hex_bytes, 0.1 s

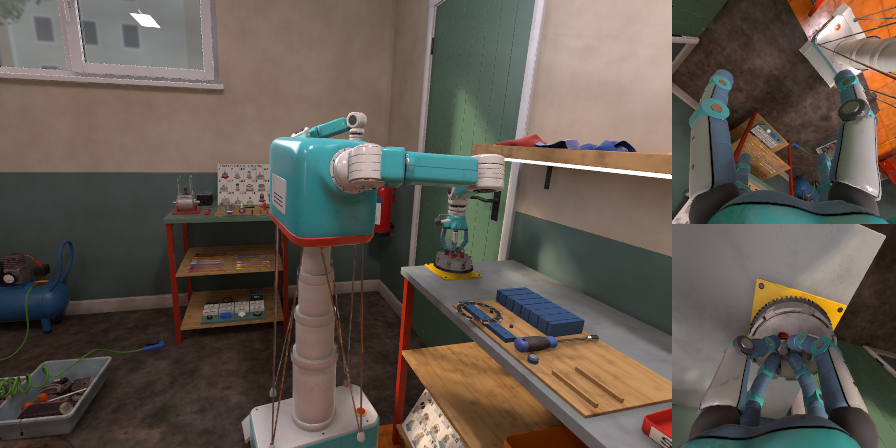R 430 385 1223, 0 100 0, 27 0 96, 15, tips 0 -14 123, 14 0 123, 0 14 123, -15 0 123. L 88 152 1601, 0 100 0, 36 0 -93, 126, tips 0 73 123, 73 0 123, 0 -73 123, -73 0 123. Base. Camera 482, 1 24 97, 100 -3 0

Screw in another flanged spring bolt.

8038058037FC800A1FFCC8007B783E87D80085880088A85878180084D800800800800800800000800800800800800800800800800800800800800800800
